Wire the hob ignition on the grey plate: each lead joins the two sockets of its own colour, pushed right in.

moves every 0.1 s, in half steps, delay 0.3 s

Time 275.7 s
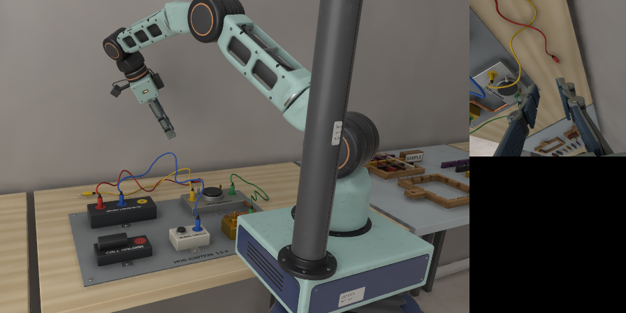C519 R455585548544585530468484593032e491504470

R531596539501480469500
R524586527501484479500
R518564516501490489500
R512540508
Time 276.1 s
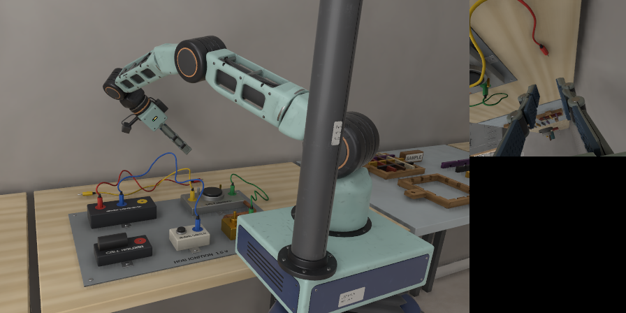C519 R464603561561570538450496587032e483525477

R504520505
R501508502
R500502500500500500500
R500500500
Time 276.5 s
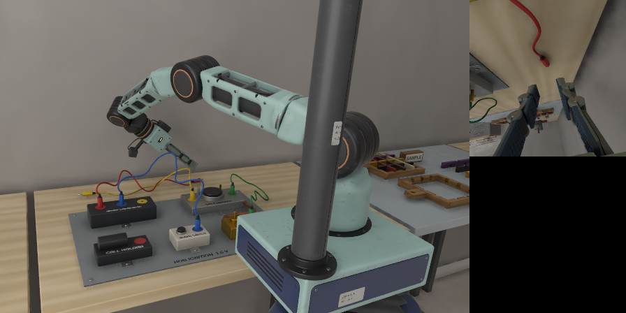C519 R467615564564564542445501583032e481536479

hold
R500502500
R505510503500498500500
R511520507500494500500
R517534512500488500500
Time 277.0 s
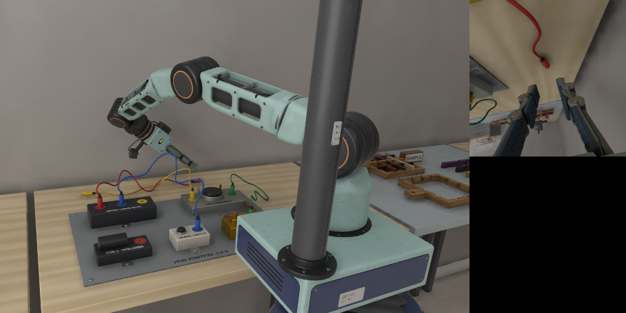C519 R467615564564564542445501583032e481537479

R518548513501484502500
R514552512501488502500
R508542507
R503530503
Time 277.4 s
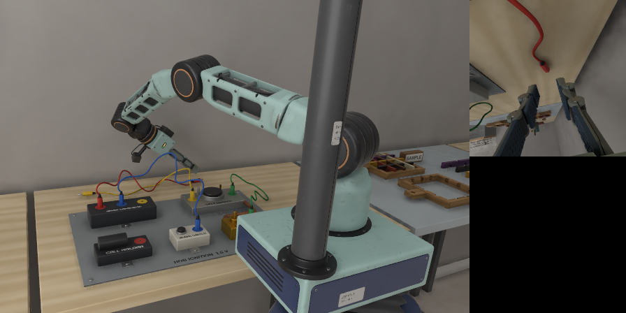C519 R470620566562564545441501581032e481535479

R500518500
R500510500
hold
hold
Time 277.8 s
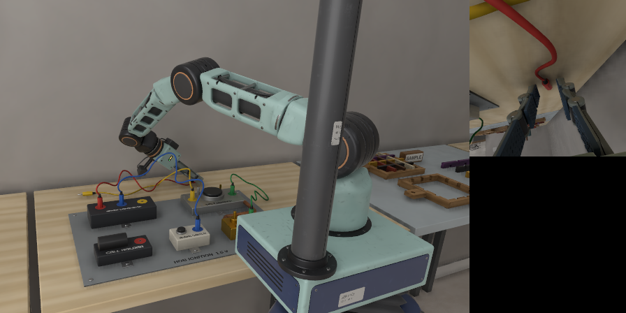C519 R472629568559564549437500577032e481538479

R502508499498500501468
hold
hold
R498508501
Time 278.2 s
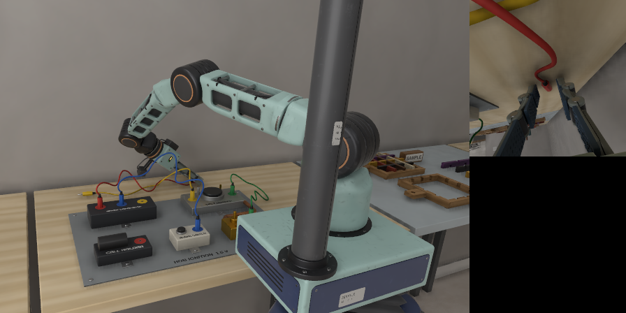C519 R472629568560564549437500577032e481539479

hold
hold
hold
hold
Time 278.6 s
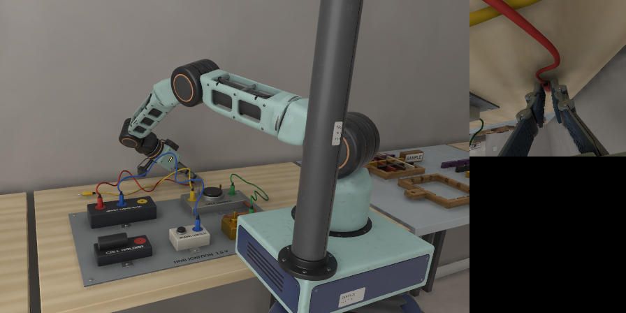C519 R472629567560564548437500578012e481538480

hold
Re509498511
Re520494522
R500508500e523498528
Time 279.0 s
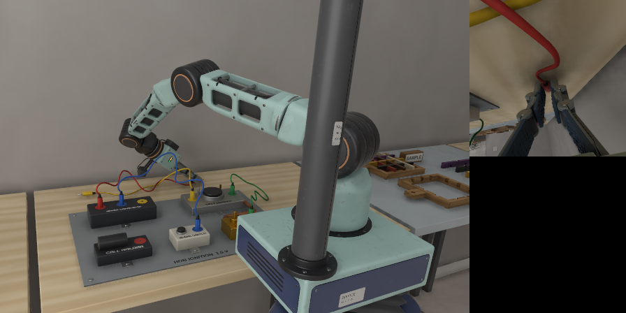C519 R472629567560564548437500578011e481538480

Re524498527
Re524500527
R500504500e523500525
R499498498
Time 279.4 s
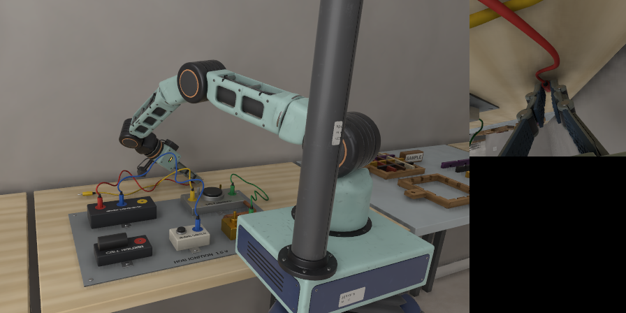C519 R472629568560564549437500577011e484538483

R497480497500502503500
R492450493501504504500
R484420490500508510500
R472402481503512516500
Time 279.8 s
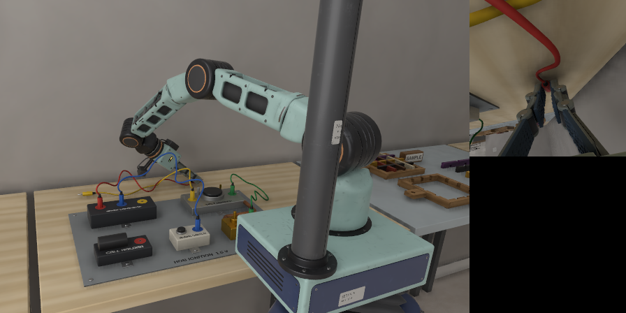C519 R472629567559564548437500577011e488537487

R460394473503516520500
R451396468503518523500
R444402463503520526500
R439410456504522527500
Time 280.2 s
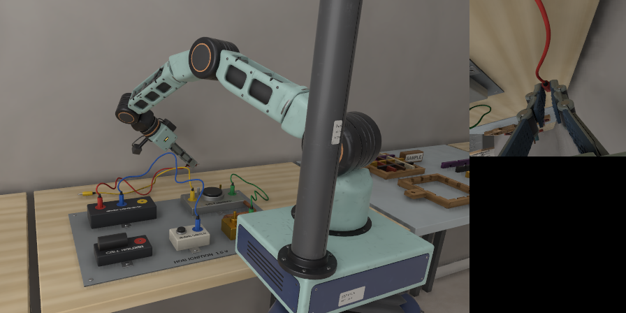C519 R467611564556569546442493581011e490526485

R434416450505524529500
R431424443504526530500
R430434435505526532500
R430442425505526535500
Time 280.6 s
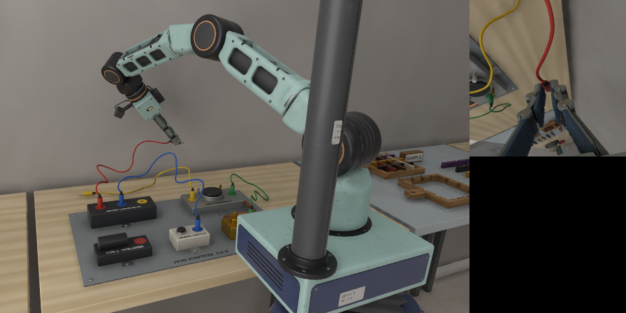C519 R455590555548578540458480589011e491514480

R434450417506528536500e513454469
R439456411504528537500
R444464404504528537500
R450470399504528537500
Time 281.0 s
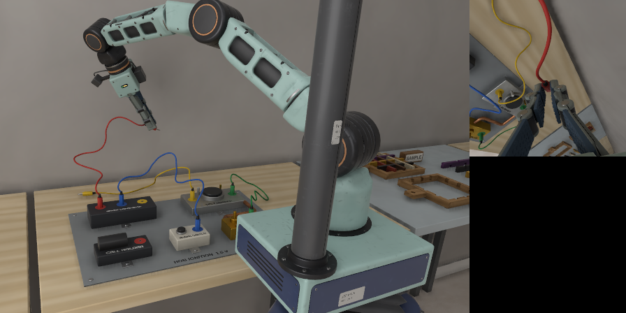C519 R439576540534587536483468593011e491507473

R456476391506530539500
R465482387504530537500
R478490387504530537500
R493500385504528537500
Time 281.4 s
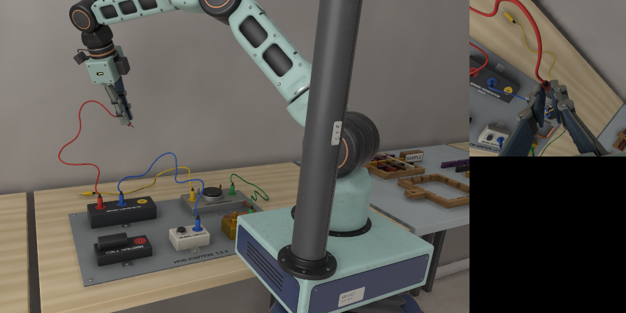C519 R427568519516592535513463592011e496494464

R510508384503528536500
R528518391502526534500
R542530399503526533500
R557538405504526530500
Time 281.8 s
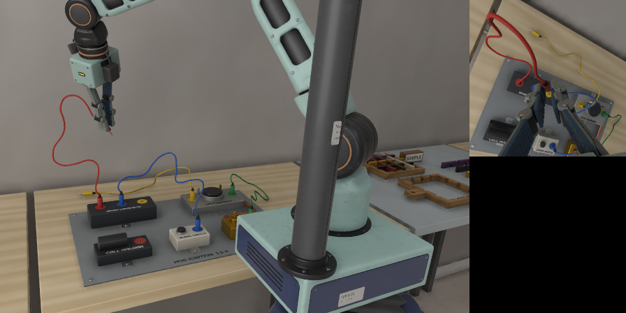C519 R424567494496592538543467584011e506479450

R566546413503524529500
R571554422503522529500
R571562432503522526500
R569572445502522522500
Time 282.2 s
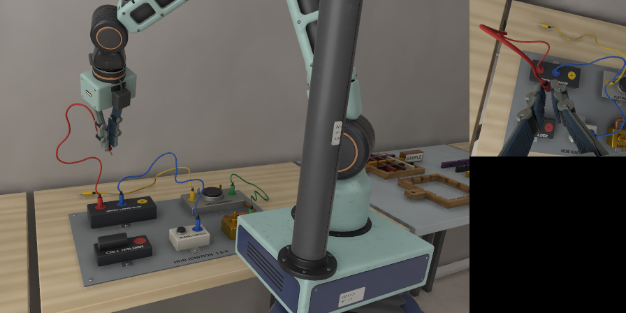C519 R434574472481588544565478573011e521469436

R560584457501520520500e478506495
R549600468501518520500
R535602480502516519500
R520586487501512514500
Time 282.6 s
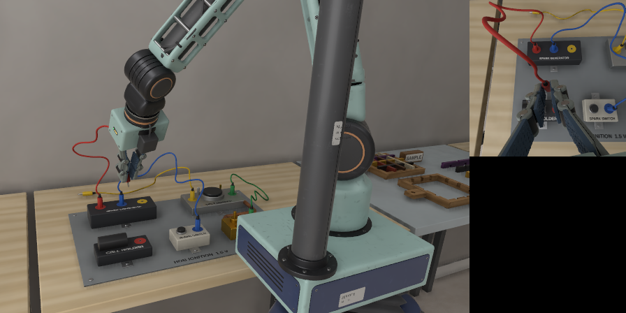C519 R449588458471582550578490562011e528466428

R509564492499508508500e431534509
R504536499
R501516502
R500506500
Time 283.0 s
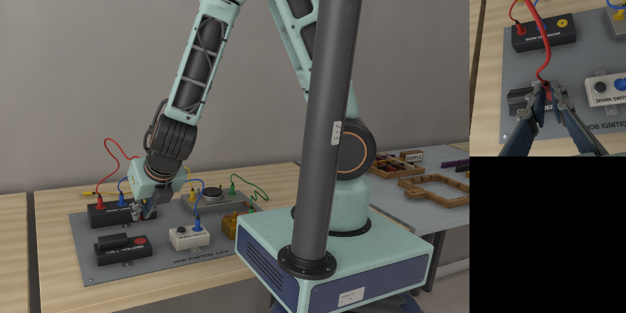C519 R455608454467577554584499554011e512472428

R500502500501500502500
hold
hold
hold
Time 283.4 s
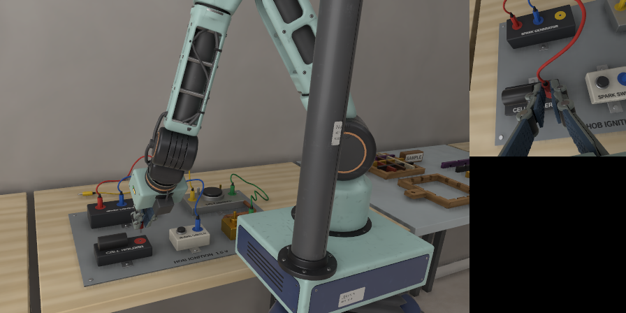C519 R455612454466577554585500553011e506476429

hold
hold
hold
hold
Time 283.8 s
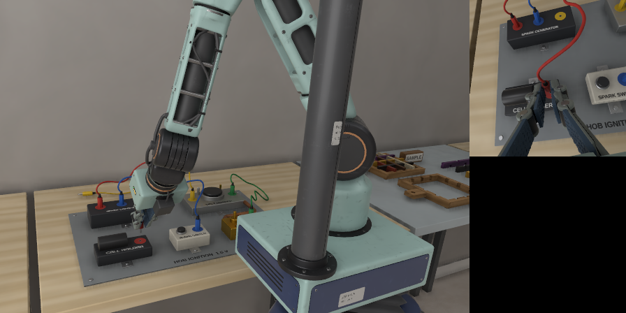C519 R455612454466577554585500553011e506476429

hold
hold
hold
hold
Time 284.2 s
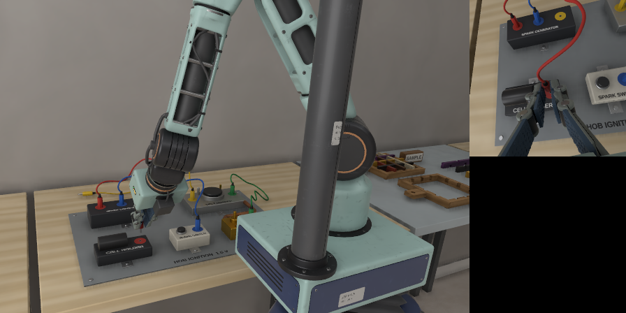C519 R455612454466577554585500553011e506476429

hold
R498502501
R498508501
R498512501
R497516503
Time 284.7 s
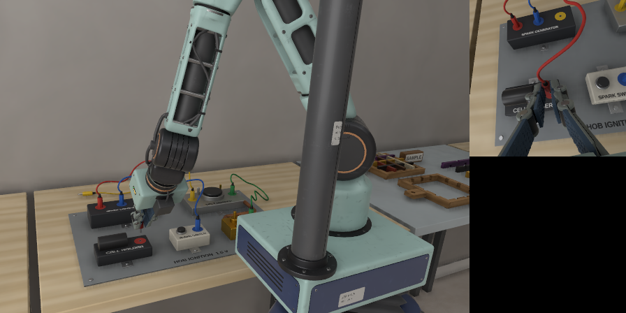C519 R455612454466577554585500553011e506476429

R498516501
R500516500
R500516500
R498518501
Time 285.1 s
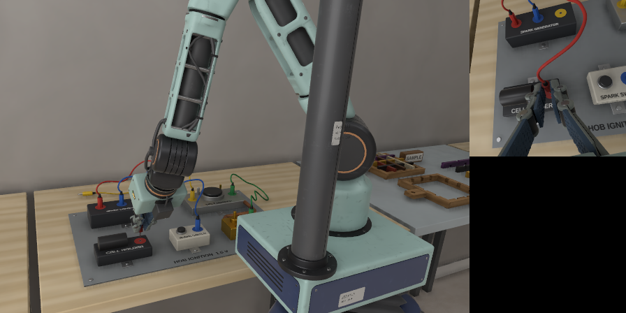C519 R455615454466577554585500553011e503477430

R500518500
R500516500
R500514500
hold
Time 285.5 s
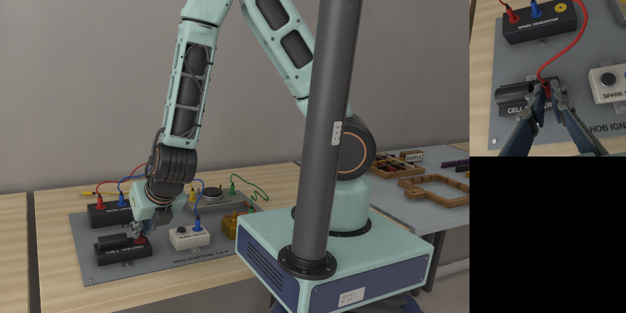C519 R455618455466577554585500553011e499480430

hold
R500512500497500497500
R502516499
R502518499
R502520499
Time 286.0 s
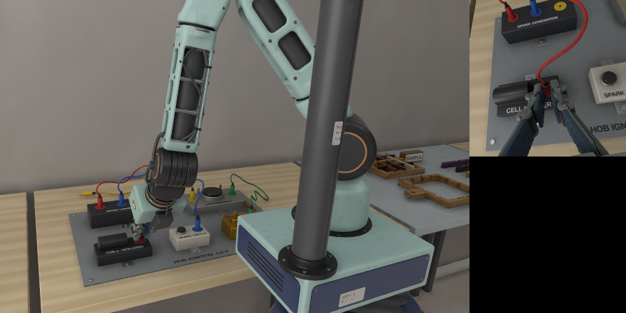C519 R455619454465576555585500553011e497482430

R502522499
R502524499493500495500
R502526499
R503528497
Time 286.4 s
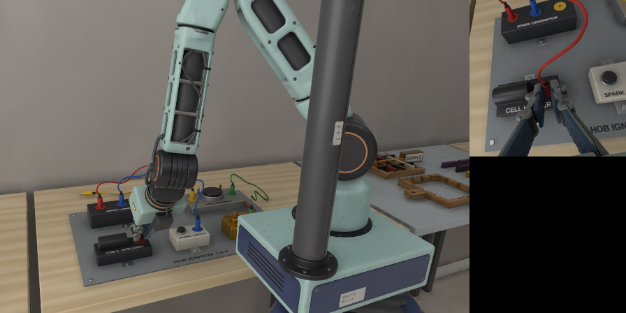C519 R455620454465576556585500553011e496482430

R502528496
R502528496493498495500
R502528496
R502530496
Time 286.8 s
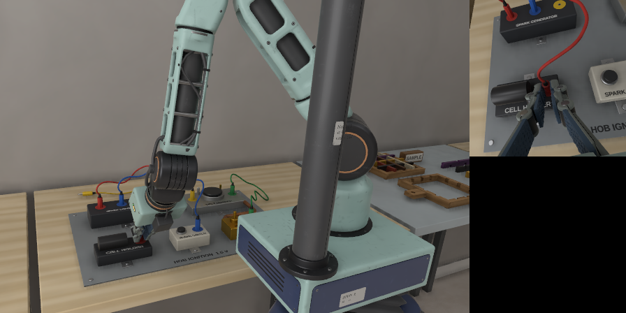C519 R455620454466576555585500553011e495483430

hold
hold
R503522497
R502514499
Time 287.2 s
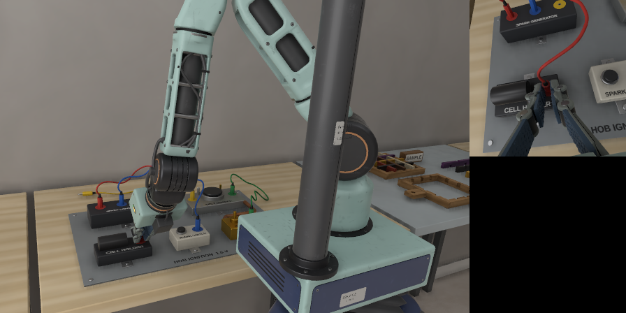C519 R455621454465575556585500553011e495483430

R502506499495500497500
R500500500497500497500
hold
hold
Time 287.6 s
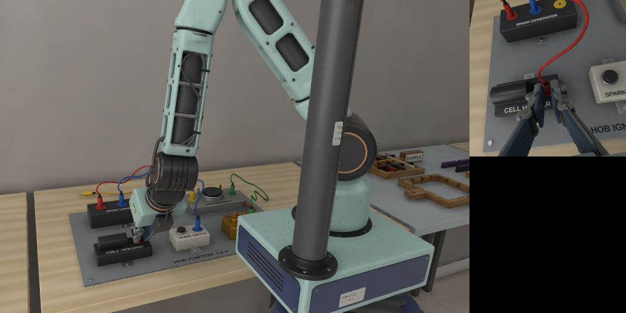C519 R455621455466576555585500553011e496483431

R502500499
R502500499500500500521
hold
hold
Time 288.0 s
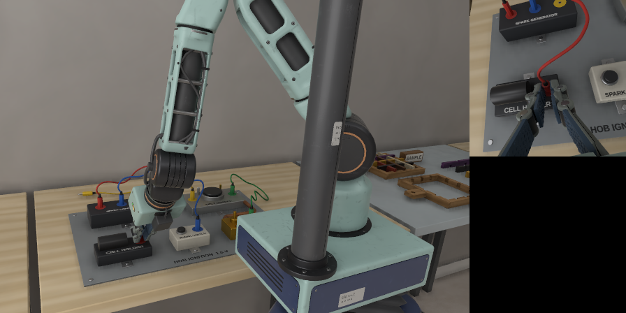C519 R455621455467577554585499553011e496482431

hold
hold
R500494497
R501484494
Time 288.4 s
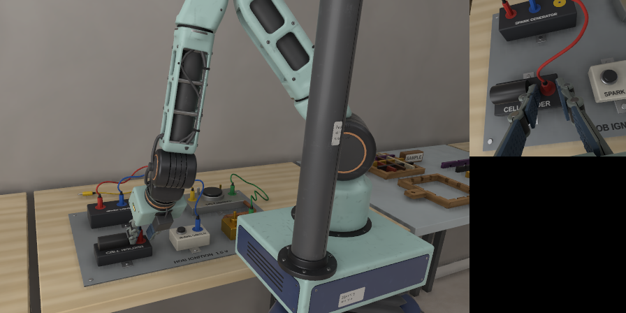C519 R455621454467577554585499553033e496482431

R504464489499502496500
R507442487499506493500
R504416489491512495500
R496400495482520499500
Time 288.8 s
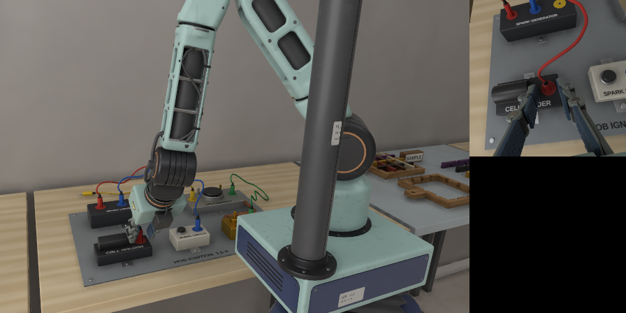C519 R455619454467577554585500553033e498481430

R479398512474524503500
R459406528471524505500
R444424548469524507500
R437438566469526509500
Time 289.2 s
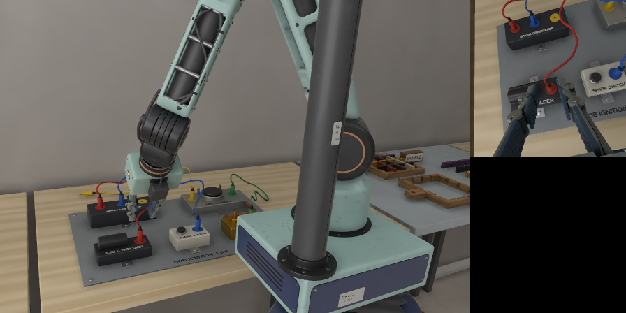C519 R456602452474582551589500545033e517470429

R448456583467530513500
R461468595463534517500
R472482602458536524500
R474490608454540526500
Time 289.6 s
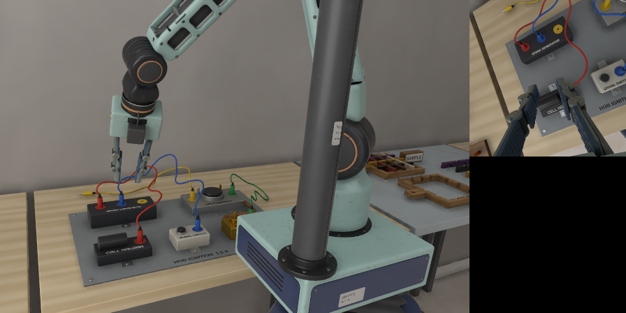C519 R445585461478591536596513526033e529466433

R468498608453542525500
R462502603452542523500
R456508599454540519500
R454510596454538516500
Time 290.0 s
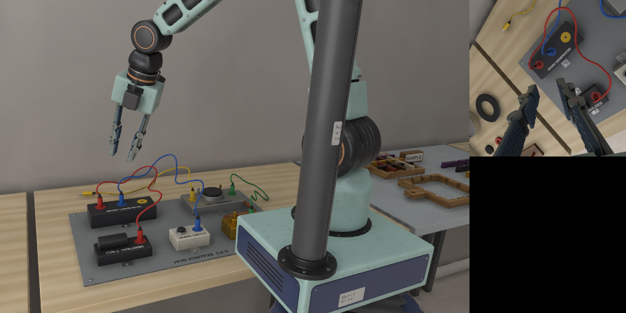C519 R438580483471595513595531492033e528469445

R450518597454538516500
R447524594454538516500
R446534587457536517500
R445546582460534514500
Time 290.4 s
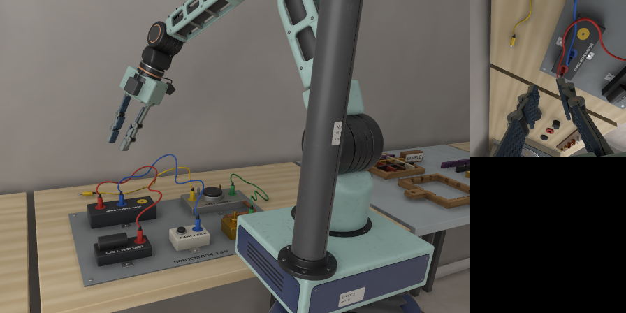C519 R429581505458590490582533453033e523479467

R444562568462532513500
R446576554464530513500
R450590537469528512500
R455594521475524510500
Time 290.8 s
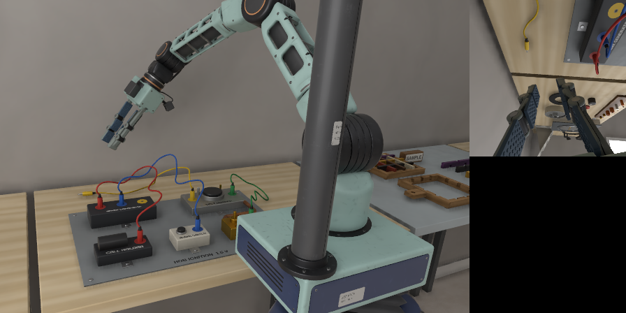C519 R417587524444579475562519424033e517499488

R464584506482518507500
R475566497490510503500
R485538494
R492520493501502502500
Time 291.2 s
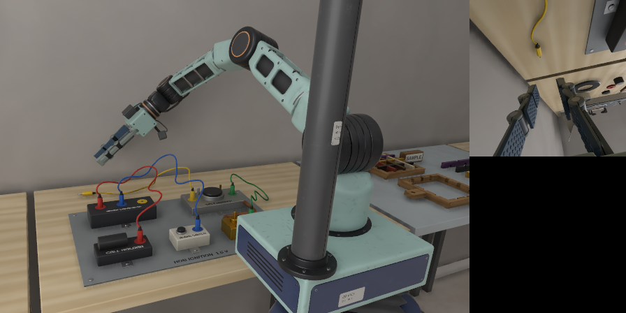C519 R407605534433567469545503411033e511523500

R497506497
hold
hold
hold
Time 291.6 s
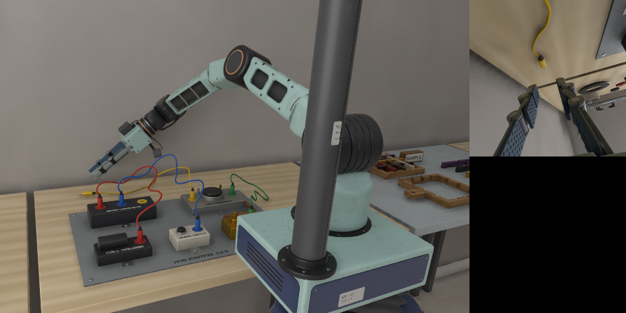C519 R403615533430564469540500409033e509531502

R493510498
R488524494500502500500
R484542493500504500500
R484552493500506500500
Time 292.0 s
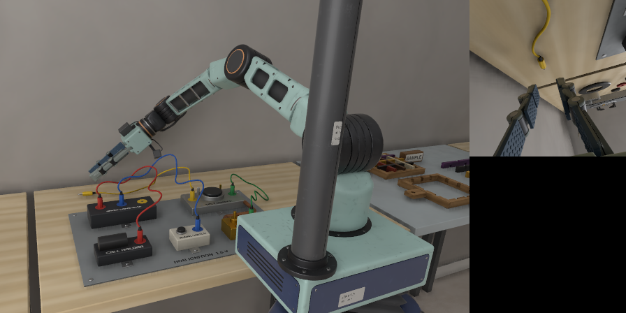C519 R403615533430564469540500408033e509531502

R486550496
R493542498
R497528500
R499518498
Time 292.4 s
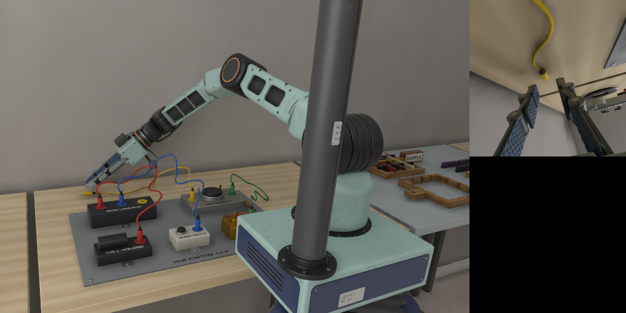C519 R399625532429564471538500407033e507536502

hold
hold
R500512500500500497490
R499512498500500497490
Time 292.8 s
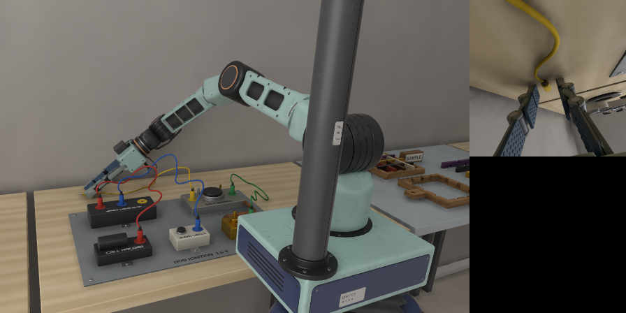C519 R399629532428564471537500407032e506541502

R499514498500500497490
R502512499500500497476
hold
R502512499
hold
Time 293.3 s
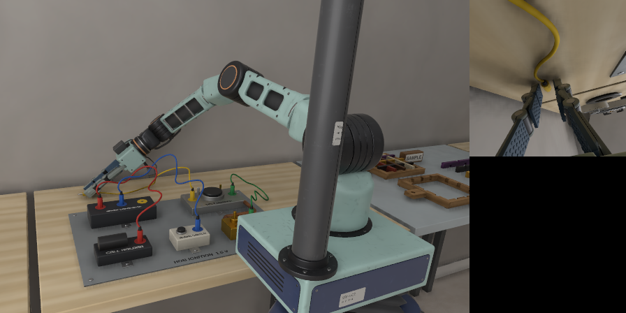C519 R399629532429564471537500407022e506541502

hold
R502508499
R502502499
R502482499503498497500
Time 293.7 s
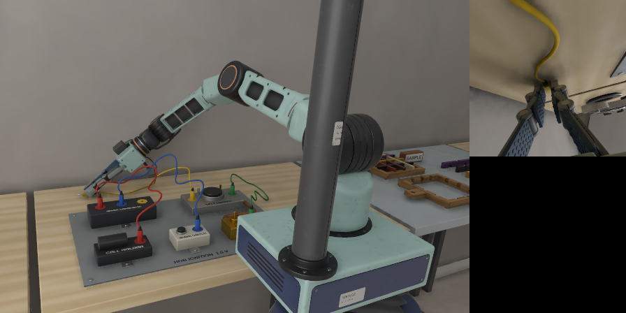C519 R399629532429564472537500407012e506541502

R503452497508494494500
R506420495516490487500
R511402491523482481500
R514394486531478475500
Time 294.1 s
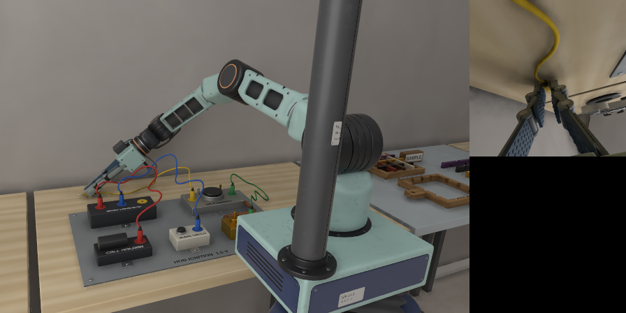C519 R399628532429565472538501407011e506539502

R519394482539474472500
R526400474543470468500
R533408468545470466500
R541422459544470465500
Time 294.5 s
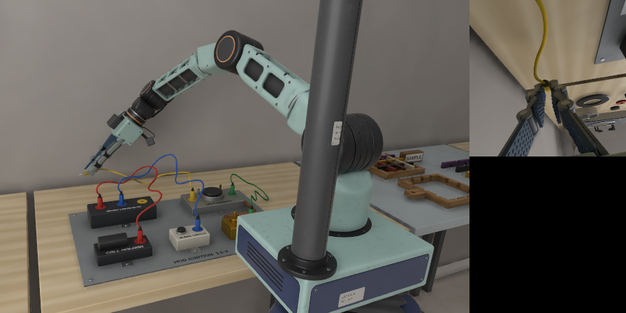C519 R401608530441578477549511413011e503520493

R551434451544470465500e500418410
R556450445545470466500
R561464438545470466500
R564478433544472465500
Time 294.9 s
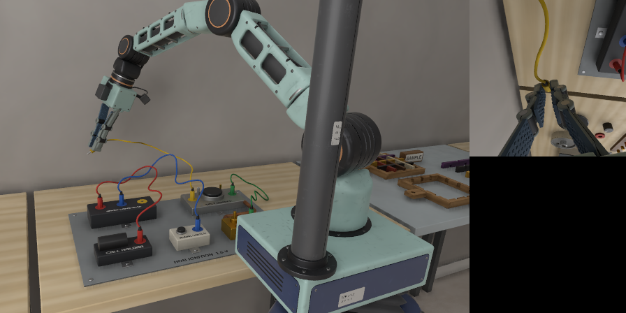C519 R408589523465593495570522432011e499499475

R566490429544472465500
R568504425544472465500
R568520422542472466500
R562542427539474469500
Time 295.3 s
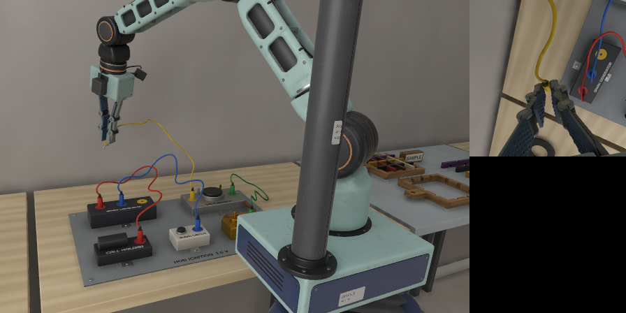C519 R421580510486597522588522457011e502483453

R554566439536476471500
R542588466530480476500
R528596500519488485500
R518586529509494492500e448542499
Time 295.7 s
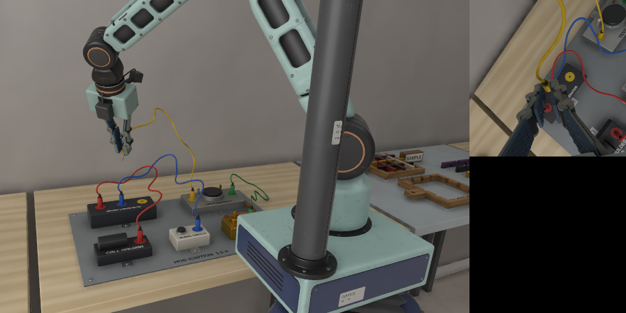C519 R435584494500587550598510482011e504477434

R514562546
R508534542
R504514527
R502506512
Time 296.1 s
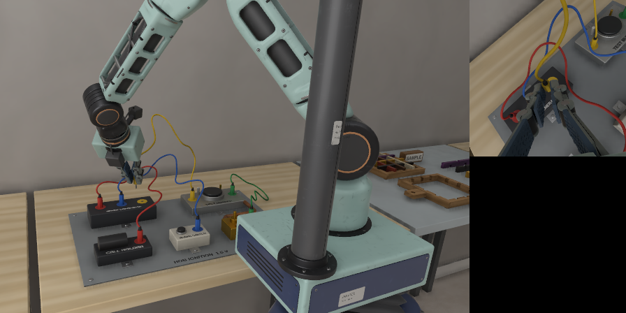C519 R442603493505577564600500493011e493484427

hold
hold
hold
hold
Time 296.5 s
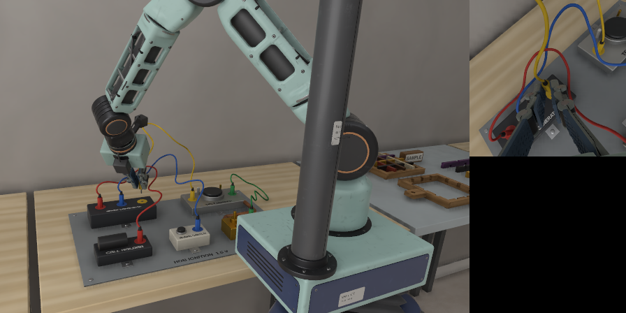C519 R443608499504577563600500493011e490487430

R502502499
R502508499503500500500
R502514499
R500516497503500500500
